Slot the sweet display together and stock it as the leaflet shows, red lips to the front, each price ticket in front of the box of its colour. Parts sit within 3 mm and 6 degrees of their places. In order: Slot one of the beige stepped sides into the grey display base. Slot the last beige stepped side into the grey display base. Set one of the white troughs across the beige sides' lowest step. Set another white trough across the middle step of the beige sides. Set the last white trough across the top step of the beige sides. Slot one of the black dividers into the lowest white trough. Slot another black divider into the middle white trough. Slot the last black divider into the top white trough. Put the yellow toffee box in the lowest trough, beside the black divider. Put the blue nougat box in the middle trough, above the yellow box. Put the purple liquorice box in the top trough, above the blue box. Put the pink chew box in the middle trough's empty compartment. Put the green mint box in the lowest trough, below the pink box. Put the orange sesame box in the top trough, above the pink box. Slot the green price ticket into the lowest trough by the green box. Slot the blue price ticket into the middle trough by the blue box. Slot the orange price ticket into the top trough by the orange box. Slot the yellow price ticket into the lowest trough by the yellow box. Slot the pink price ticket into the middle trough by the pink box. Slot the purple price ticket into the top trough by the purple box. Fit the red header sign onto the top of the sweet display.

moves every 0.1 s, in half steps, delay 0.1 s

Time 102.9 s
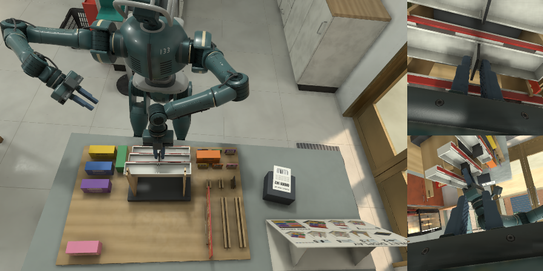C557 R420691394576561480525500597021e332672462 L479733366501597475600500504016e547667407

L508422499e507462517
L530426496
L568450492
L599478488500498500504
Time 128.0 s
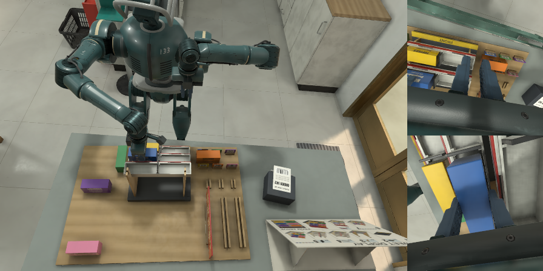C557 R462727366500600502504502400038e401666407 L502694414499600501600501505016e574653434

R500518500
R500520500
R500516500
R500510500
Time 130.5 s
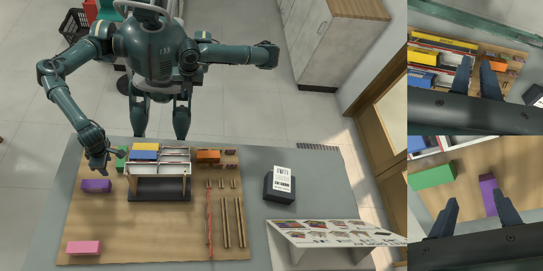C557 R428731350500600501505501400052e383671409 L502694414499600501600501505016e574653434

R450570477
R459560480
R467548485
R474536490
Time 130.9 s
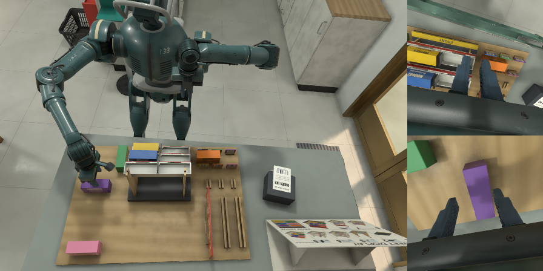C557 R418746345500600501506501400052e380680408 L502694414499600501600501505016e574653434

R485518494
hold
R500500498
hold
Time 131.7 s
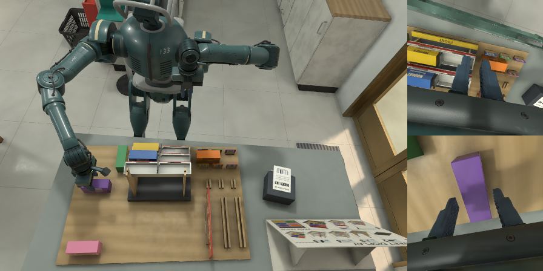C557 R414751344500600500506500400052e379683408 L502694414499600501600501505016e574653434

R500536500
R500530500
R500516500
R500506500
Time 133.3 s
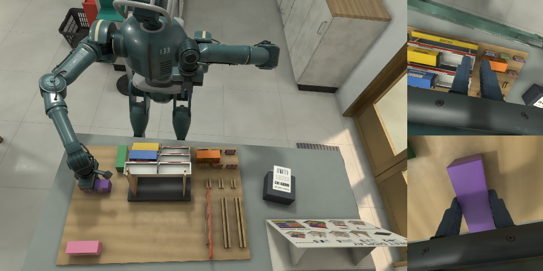C557 R414758344500600500506500400038e380687408 L502694414499600501600501505016e574653434

R508442499
R514426502e505456503
R523408503
R531400504
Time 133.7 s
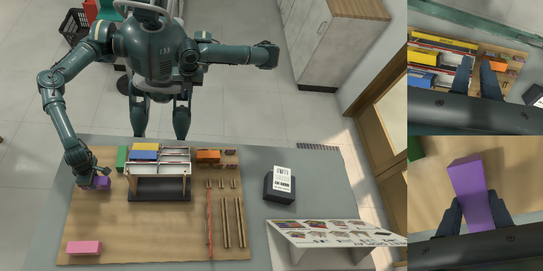C557 R415748344500600500506500400038e380681408 L502694414499600501600501505016e574653434

R537396505
R539398504
R539398504
R539398506
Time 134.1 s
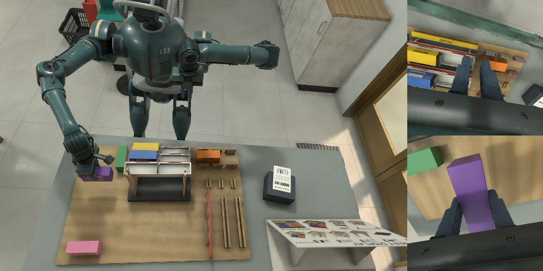C557 R422727345500600500506500400038e384671409 L502694414499600501600501505016e574653434

R539396506
R541398506
R543402506
R547410505
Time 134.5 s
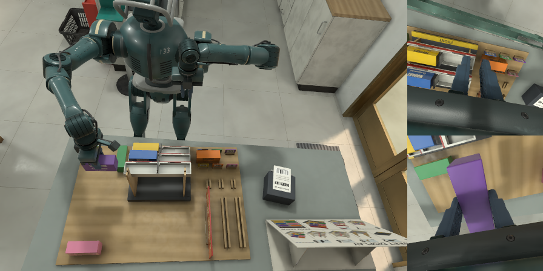C557 R431705346500600500506500400038e394662409 L502694414499600501600500505016e574653434

R568438508502500500500
R591470511
R605498513
R603516513
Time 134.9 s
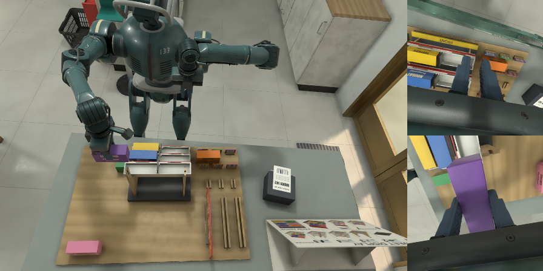C557 R445691348500600502506502400038e411658410 L502694414500600501600500505016e574653434

R580540511
R551562507
R522572501500500500500
R506568499
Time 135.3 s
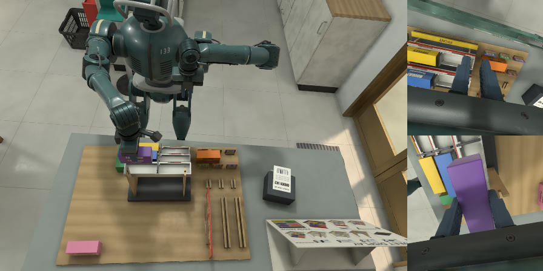C557 R462699350500600501506501400038e423663410 L503694414499600501600501505016e574653434

R502554500
R500540500
R500520500
hold
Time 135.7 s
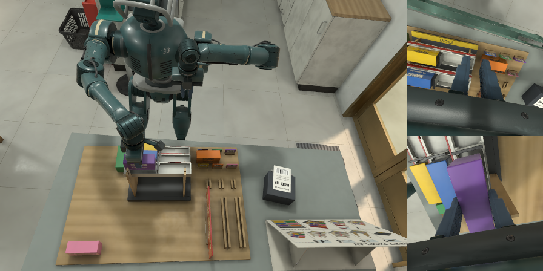C557 R463711350500600501506501400038e418667408 L502694414499600501600501505016e574653434

hold
R500500498
R499504496502500500500
R500506498
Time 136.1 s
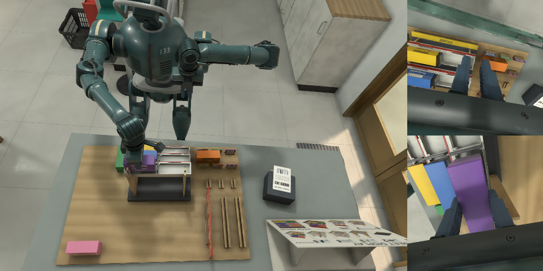C557 R463712349500600502506502400038e418667408 L502694414499600501600501505016e574653434

R500506500
R500506500
R498510500
R500512500
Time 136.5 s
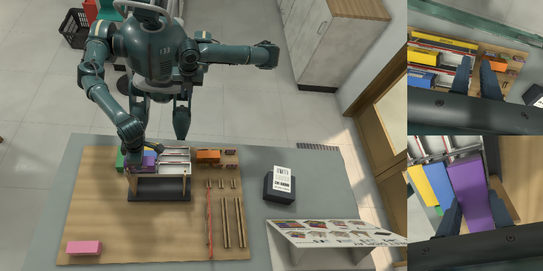C557 R463714349500600502506502400038e419668407 L502694414499600501600501505016e574653434

R500514500e500498498
R500518500
R500520500
R500518500
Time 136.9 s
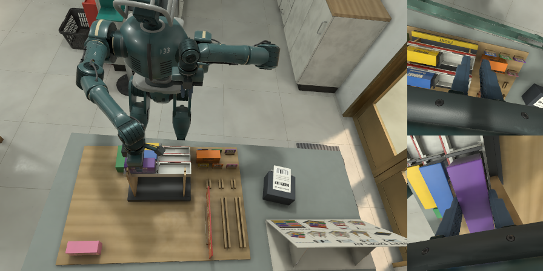C557 R463717349500600502506502400038e418668407 L502694414499600501600501505016e574653434

R500510500
R500504500
hold
hold
hold
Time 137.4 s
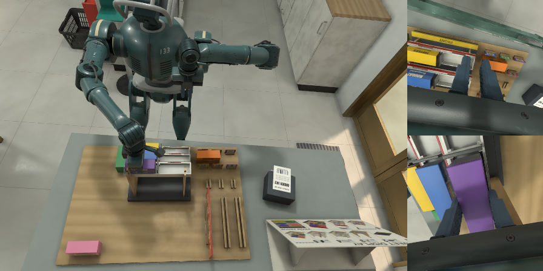C557 R463719349500600502506502400038e417670407 L502694414499600501600501505016e574653434

R500500500500500502510
R500500500500500502505
R500500500500500500500
hold
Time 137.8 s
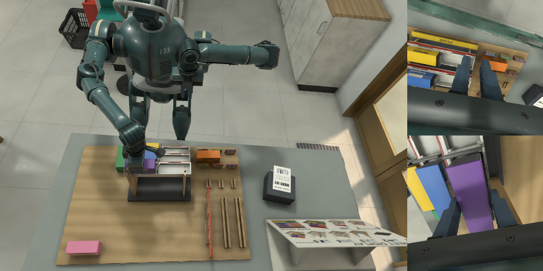C557 R463719349499600502506502400043e418670407 L502694414499600501600501505016e574653434

R500488500
R500464502
R494438503
R485420506500502500500
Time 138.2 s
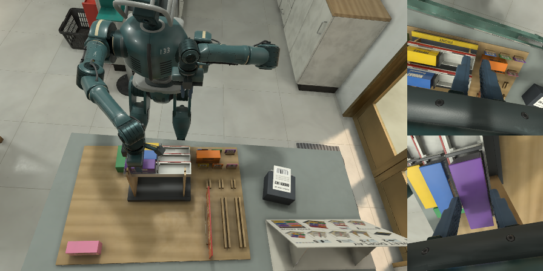C557 R463714349500600502506502400043e418668407 L502694414499600501600501505016e574653434

R462426516500506502500
R429450526502512502500
R404480536504516501500
R395504542504518501500
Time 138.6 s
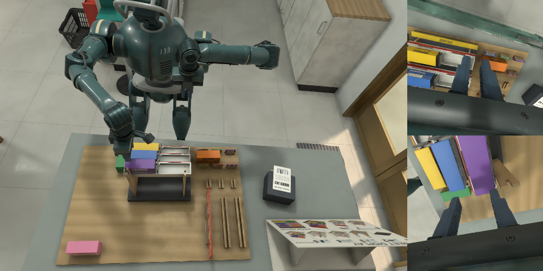C557 R452702353499600503500503400043e410660409 L503694414499600501600501505016e574653434

R395518543504518501500
R395522543505518503500e387492530
R393524542505518503500
R393522542505518503500
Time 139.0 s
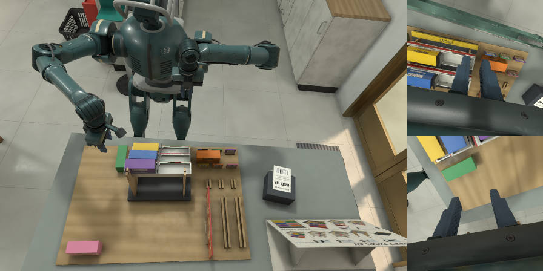C557 R430705363498600505487505401043e384657413 L502694414499600501600501505016e574653434

R395522542502518502500
R395522542503516504500
R395522543505516503500
R395522543505518503500e427512555
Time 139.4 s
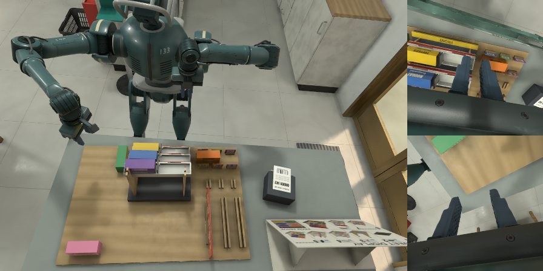C557 R408710372497600507474506404043e364659423 L502694414499600501600501505016e574653434

R395522542503518504500
R395520542503518504500
R395520542505518503500
R395522543505518503500
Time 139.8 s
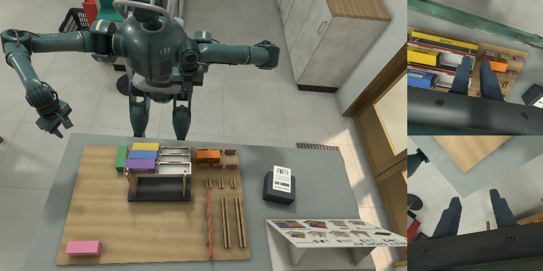C557 R386714381496599510462507408043e349663435 L502694414499600501600501505016e574653434

R395522542503516506500
R395520542503516506500e457526565
R395522543503516504500e463526564
R397524543503518504500
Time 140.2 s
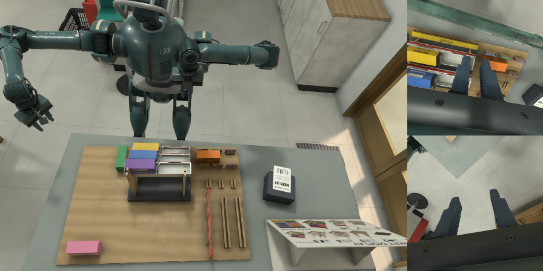C557 R364719390495599512450508414043e338669449 L502694414499600501600501505016e574653434

R397526541503518506500
R395526542503516506500
R395526542503516506500
R397526543503518506500
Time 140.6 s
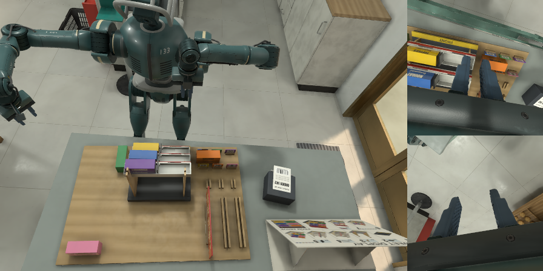C557 R342724398494599515440508420043e331677461 L502694414499600501600501505016e574653434

R397526543501518506500
R397526541501516506500
R397526541503516506500
R397526543503516506500
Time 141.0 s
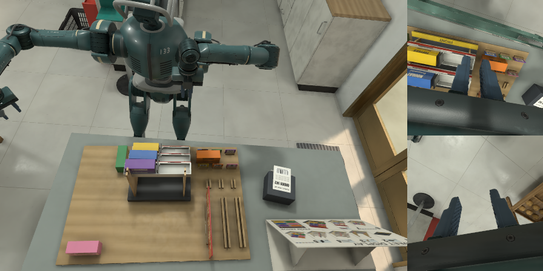C557 R321730407493598517430507429043e329684471 L502694414499600501600501505016e574653434

R395526543501516506500
R395526542501516506500
R397526541503518506500
R397524541503518506500
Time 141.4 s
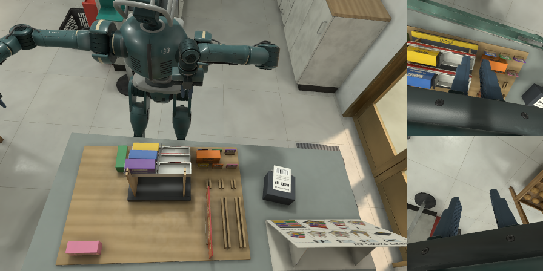C557 R299736417492598519422505438043e328687476 L502694414499600501600501505016e574653434

R397524541501516508500
R399524539501514508500
R406524536501514506500
R417522530501512506500
